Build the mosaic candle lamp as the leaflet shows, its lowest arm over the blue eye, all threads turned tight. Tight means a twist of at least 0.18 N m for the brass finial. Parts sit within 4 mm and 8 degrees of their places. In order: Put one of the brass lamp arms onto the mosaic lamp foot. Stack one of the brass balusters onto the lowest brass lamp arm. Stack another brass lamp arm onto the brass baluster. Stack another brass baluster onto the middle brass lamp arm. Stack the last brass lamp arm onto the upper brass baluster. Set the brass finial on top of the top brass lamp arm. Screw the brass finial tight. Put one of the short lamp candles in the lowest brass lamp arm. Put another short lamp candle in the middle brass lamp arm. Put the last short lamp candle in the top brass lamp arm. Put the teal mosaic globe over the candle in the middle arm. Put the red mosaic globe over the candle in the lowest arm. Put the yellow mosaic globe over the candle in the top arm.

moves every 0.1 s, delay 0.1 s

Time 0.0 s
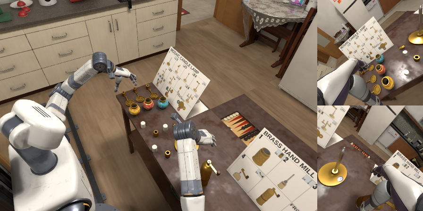C546 R545707388500600500587500549096t515488623i521606624m504606625r487607622l472604602e525693299 L454698479500600500413500451096t515512623i521394624m504394625r487393622l472396602e367700466

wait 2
Li501500500r500511501l500502501
Li502500500m501500500r500542494l502524507
Li502500500m502500500r502563467l506554496
Lr503551448l507561468
Ll504537454
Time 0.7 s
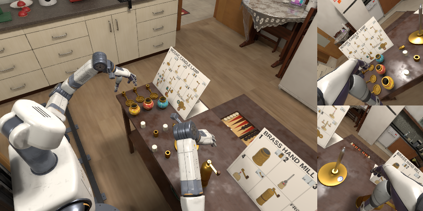C546 R545707388500600500587500549096t515488623i521606624m504606625r487607622l472604602e525693299 L454698479500600500413500451096t515512623i523395624m505394625r488437613l474423609e367700466

Ll502511463
Ll500500484
Lt500499500i501501500m500501500r500499495l501500495
R501493498 L498502506499497500500t500488501i501515501m500512500l500500498
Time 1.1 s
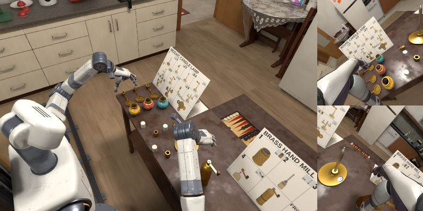C546 R544707388500600500587500549096t515488623i521606624m504606625r487607622l472604602e525693299 L454698479500600500413500451096t515512623i523394624m506394625r490461571l479461562e367700466

R504483496 L495505517497493499500i500515501
R508470490 L491508528495489498500t500486501i500513500m500512500
R511463483 L489510536494485497500t500488500i500512500m500512500
R514463473 L488512541494483497500t500487500i500512500m500512500
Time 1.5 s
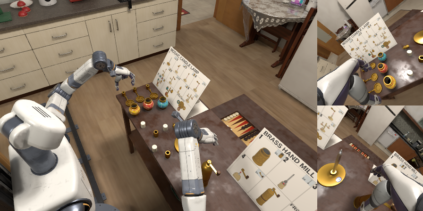C546 R546699385500600500587500549096t515488623i521606624m504606625r487607622l472604602e526688298 L452700486502600495418499442074t515498624i524411625m506407625r490460566l479461560e365701465

R516468464 L488513542494482497500t500487500i500512500m500512500
R517476458 L488514541494482496500t500488500i500505500m500512500
R519482454 L488514541494482496500t500496500i500505500m500505500
R520488453e499495461 L489515539494482496500t500498500m500505500
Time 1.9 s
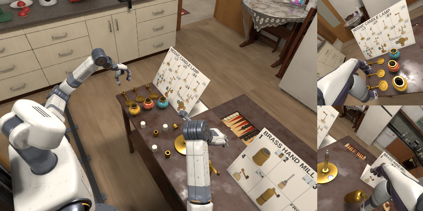C546 R553687371500600500587500549096t515488623i521606624m504606625r487607622l472604602e527684287 L447705503509599487435496424044t515483624i524423625m506423625r490460566l479461560e363703464

R521490453 L490515539495482495500t500502500i500501500m500501500
R521492452 L492517538495482495500t500493499i500503500m500505499r500500499l500500499
R520493454 L493518536496483495500t500499500i500501500m500501500l501500500
R518495460 L495520534496482494500t500492499i500505499m500504499r500500499l500500499
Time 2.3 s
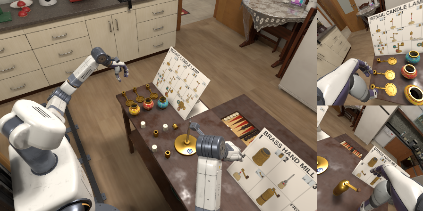C546 R561684352500600500587500549096t515488623i521606624m504606625r487607622l472604602e525683271 L444711518519597482455493411038t515480624i524427625m506427625r490460566l478461559e365706464

R515496468 L497523532497482494500t500501500i500499500m500499500r500500501l500500501
R509498480 L500525528497482494500i500499500
L503528525497482494500
L506531522497482493500
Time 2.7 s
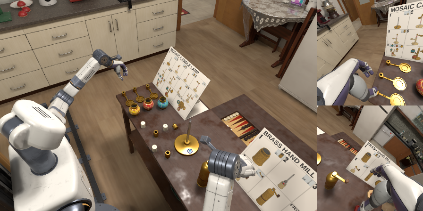C546 R565682341500600500587500549096t515488623i521606624m504606625r487607622l472604602e523683265 L443719529530594483474491404037t515479624i524427625m506427625r490460566l479461560e368709463

L508533518498482493500r500500499
L509534513499484494500
L511533509499486495500
L511529505499490496500
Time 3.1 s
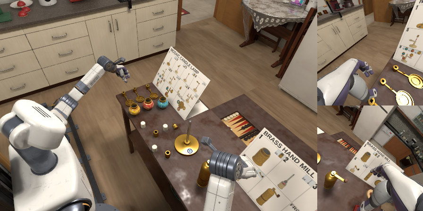C546 R566682341500600500587500549096t515488623i521606624m504606625r487607622l472604602e523683265 L447733537543590489499488401038t515480624i524427625m506426625r490460566l478461560e373717460

L512526502500494498500
L508519500
L505509499500499500500
hold
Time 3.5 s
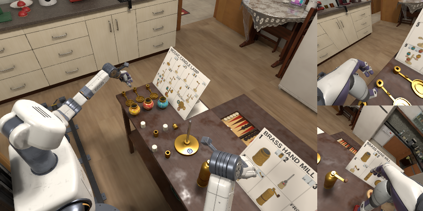C546 R566682341500600500587500549096t515488623i521606624m504606625r487607622l472604602e523683265 L451743538546589492506488401038t515480624i524427625m506426625r490460566l478461560e376721458

L500499500
hold
L501502500
L504509500
L508516499
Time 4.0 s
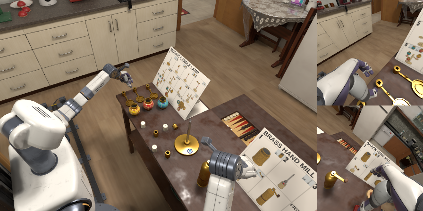C546 R566682341500600500587500549096t515488623i521606624m504606625r487607622l472604602e523683265 L452743538546588492506488401038t515480624i524427625m506426625r490460566l478461560e377721458

L510520499501500500500
L511519499t500496500i500504500m500504500
L509518498
L508515498t500496500i500504500m500504500
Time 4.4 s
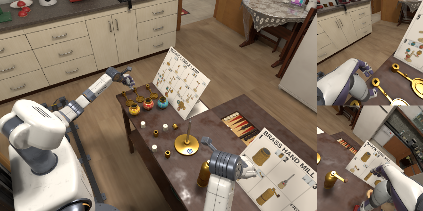C546 R566682341500600500587500549096t515488623i521606624m504606625r487607622l472604602e523683265 L456750537546589492506488401035t515478624i524429625m506428625r490460566l478461560e380724456

L505510499t500497500i500504500m500504500
Lt500497500i500504500m501504500
Lt500497500i500504500m501504500
Lt500497500i500504500m500504500
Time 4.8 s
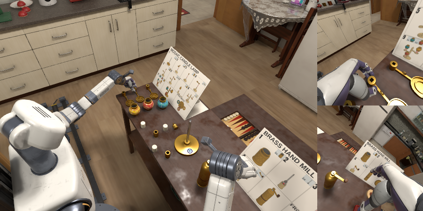C546 R566682341500600500587500549096t515488623i521606624m504606625r487607622l472604602e523683265 L457754537546589492506488401026t515474624i524434625m506433625r490460566l478461560e381725456

Lt500497500i500504500m500504500
Lt500496500i500505500m500504500
Lt500496499i500502499m500502499l500500499
Lt501487497i499505498m499505498r500500498l501500498
Lt502479493i498509497m499509496r500500497l501500497
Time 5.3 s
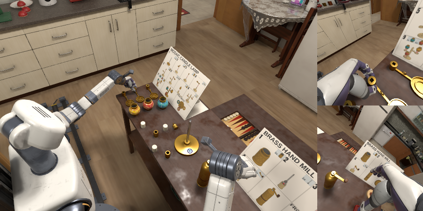C546 R566682341500600500587500549096t515488623i521606624m504606625r487607622l472604602e523683265 L457754537546589492506488401020t515472624i524437625m506436625r490460565l479461559e381725456

L500494499t502478493i498510497m499510496
L501484498t502478493i498511497m500511496r500500497l501500497
L506470494500501499500m500512495r500500497
R500500499 L513459488l501500498
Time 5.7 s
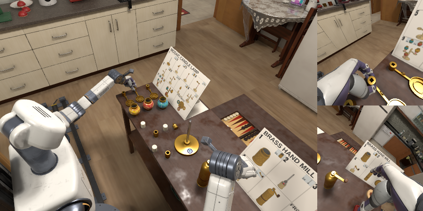C546 R566682341500600500587500549096t515488623i521606624m504606625r487607622l472604602e523683265 L457750537546589493506489401019t514471624i524438625m506436625r490460562l479461556e381724456

L518453482r500500497l500500498
L521452477500501500500
L523452474500502500500t504477492r500499497l500500498
L525455472499502500500
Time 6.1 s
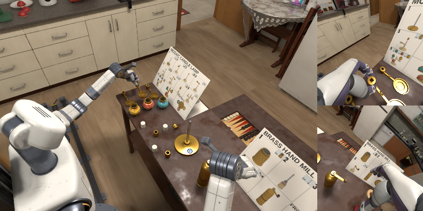C546 R566682340500600500587500549096t515488623i521606624m504606625r487607622l472604602e523683265 L465733529546588492505489401019t514471624i524438625m506436625r491460559l479461554e384721458

L526457470499502500500
L527460468499503500500r499499499l500499499e522488506
L529462465e524488505
L530465464500502500500
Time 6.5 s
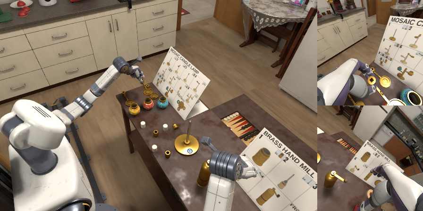C546 R566682341500600500587500549096t515488623i521606624m504606625r487607622l472604602e523683265 L476714515546588490501489401019t515471624i524438625m506436625r490459557l479460552e394716461

L531469462500502500500r500499499l500499499
L532472461499503500500
L533475459499503500500
L533477457500503500500
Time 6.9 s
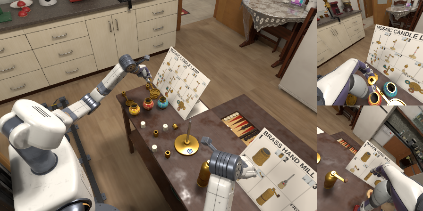C546 R566682341500600500587500549096t515488623i521606624m504606625r487607622l472604602e523683265 L489703500545589489498489401019t515471624i524438625m506436625r490458556l478459551e407713461

L533480455
L533482455499502500500
L533485455499503500500
L532486454e533492488
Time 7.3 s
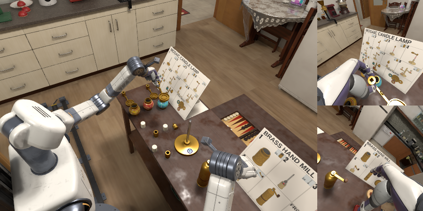C546 R566682340500600500587500549096t515488623i521606624m504606625r487607622l472604602e523683265 L500697484545589488496489401018t515471624i524438625m506436625r490458556l478459551e417711458

L532488453500502499500e532493486
L532489452499502499500e533492484
L532491452499503500500
L531492451
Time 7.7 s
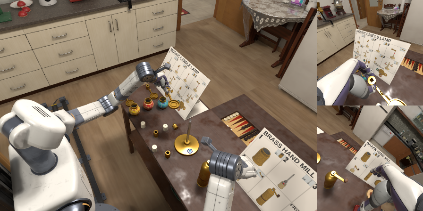C546 R566682340500600500587500549096t515488623i521606624m504606625r487607622l472604602e523683265 L514692463545588486492489401018t515471624i524438625m506436625r490458556l478459551e434707450

L530493452500502500500e527487485
L530494451500502499500e523482489
L530496452499502499500e522481488
L530497451499502500500e525483482
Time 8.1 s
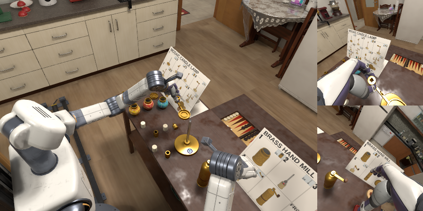C546 R566682340500600500587500549096t515488623i521606624m504606625r487607622l472604602e523683265 L526690443545588486490489401018t515471624i524438625m506436625r490458556l478459551e444701444

L528498452499502500500e523482483
L527499454e519477488
L520503465500501499500e512478495
L512508478e504484501
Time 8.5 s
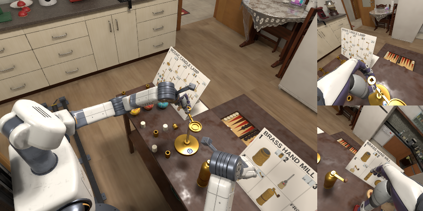C546 R566682340500600500587500549096t515488623i521606624m504606625r487607622l472604602e523683265 L537690425544588485488489401018t515471624i524438625m506436625r490458556l478459551e452693439

L505509490499501500500e500494502
L502505497e499497502
hold
hold
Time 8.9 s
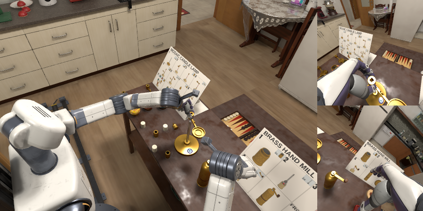C546 R566682341500600500587500549096t515488623i521606624m504606625r487607622l472604602e523683265 L538693423544588484488489401018t515471624i524438625m506436625r490458556l478459551e452691440

hold
L499505501499500498500t505477492i498511496r500499499l500499500
L499511501498500496500
L499516501
L500517500
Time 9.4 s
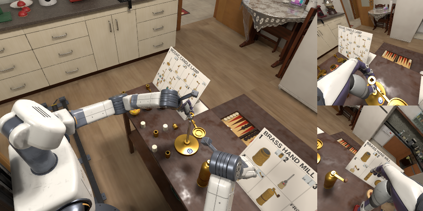C546 R566682340500600500587500549096t515488623i521606624m504606625r487607622l472604602e523683265 L538696423547587483487488402018t516471624i523438625m506437625r490457556l478458551e450695441

L500519499
L500520499
L500526500
L499534500t502477492m499511496
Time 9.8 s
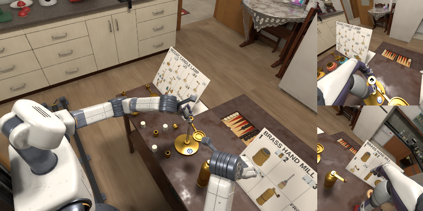C546 R566682340500600500587500549096t515488623i521606624m504606625r487607622l472604602e523683265 L538703423547587483487488402019t516471624i523438625m506437625r490457556l478458551e448700441

L500539500
L500539500e489519501
L499540500e489519501
L499538500e489518500
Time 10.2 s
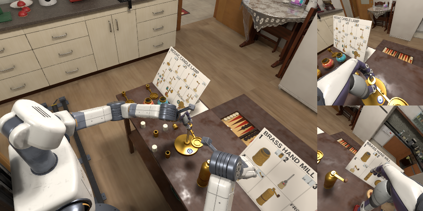C546 R566682340500600500587500549096t515488623i521606624m504606625r487607622l472604602e523683265 L538716423547587483487488402018t515471624i523438625m505437625r490457556l478458551e445706441

L499538500e489518499
L499538500
L499536500
L500533500
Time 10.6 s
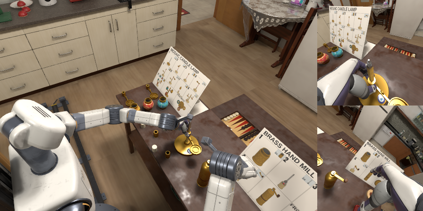C546 R566682340500600500587500549096t515488623i521606624m504606625r487607622l472604602e523683265 L538733423547587483487488402018t515471624i523438625m505437625r490457556l478458551e440715440

L499526500
L499518500
L499509500
hold
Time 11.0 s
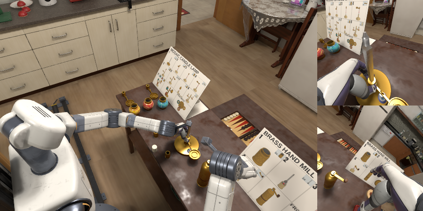C546 R566682340500600500587500549096t515488623i521606624m504606625r487607622l472604602e523683265 L538742423547587483487488402018t515471624i523438625m505437625r490457556l478458551e438718439

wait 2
L500500500500500500500t501488497i499506498m500506498
Lt499500500i500501500m500501500
Lt500502500i500498500m500498500
Lt500504500i500496500m500495500
Lt500509500i500488500m500489500r500501502l500501501
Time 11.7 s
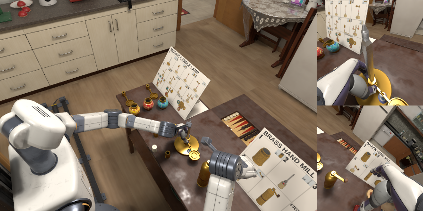C546 R566682340500600500587500549096t515488623i521606624m504606625r487607622l472604602e523683265 L538744423547587483487488402024t515474624i523436625m505434625r490457556l478458551e438719439

Lt500509500i500488500m500490500r500503503l500500503
Lt500506500i500492500m501494500r500502506l500501504
Lt500502500i500498500r500501504l501503504
Ll501502505
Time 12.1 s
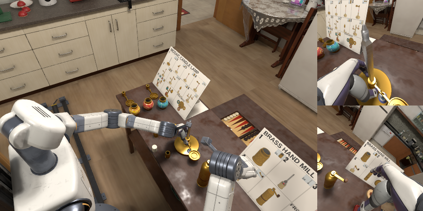C546 R566682340500600500587500549096t515488623i521606624m504606625r487607622l472604602e523683265 L538744423547587483487488402042t515482624i524425625m506425625r490459561l478460555e438719439

Lr500500502
Lr500500502
Lr500500502l500500502
L496496500r500500502
L488491501r500500502
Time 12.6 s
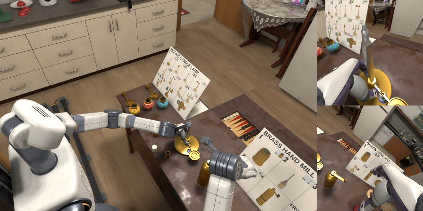C546 R566682340500600500587500549096t515488623i521606624m504606625r487607622l472604602e523683265 L538744423547587483487488402042t515482624i524425626m506425625r490459563l479461559e438719439

L481486500r500500502e490497512
L478485500
L476487496
L473493492
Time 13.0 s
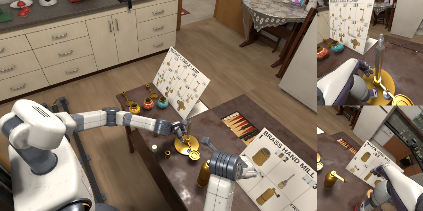C546 R566682340500600500587500549096t515488623i521606624m504606625r487607622l472604602e523683265 L532739423547586483487488402042t515482624i524425626m506425625r490460566l478461560e435718443

L473497487
L475500486
L481500488
L490501494
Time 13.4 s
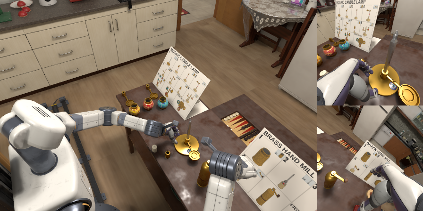C546 R566682340500600500587500549096t515488623i521606624m504606625r487607622l472604602e523683265 L521737418547586483487488402042t515482624i524425626m506425625r490459566l478461560e429721445

hold
hold
hold
B500501499
B500507490
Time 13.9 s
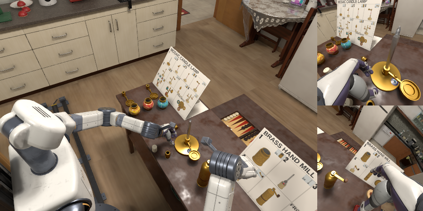C546 R566682340500600500587500549096t515488623i521606624m504606625r487607622l472604602e523683265 L519737417547587483487488402042t515482624i524425626m506425625r490459566l478461560e429721445

B500518474
B500531456
B499540442
B497546435
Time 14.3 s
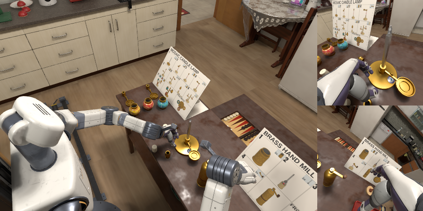C546 R563683335500600500590500543096t515488623i521606624m504606625r487607622l472604602e515683262 L522737415546587480481488403042t515482624i524425626m506425625r490459566l478461560e433721448

B495546434
B493541441
B493531453
B495519470
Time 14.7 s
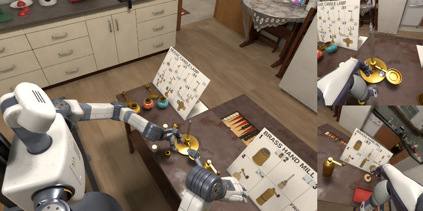C546 R549682320500600500597500525096t515488623i521606624m504606625r487607622l472604602e486683257 L525737406541587471462488408042t515482624i524425626m506425625r490459566l478461560e446721456

hold
hold
hold
hold
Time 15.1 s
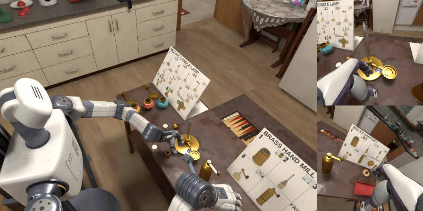C546 R547682316500600500598500521096t515488623i521606624m504606625r487607622l472604602e484683257 L525737404540587470458488410042t515482624i524425626m506425625r490459566l478461560e447721457

hold
hold
L500500500
hold
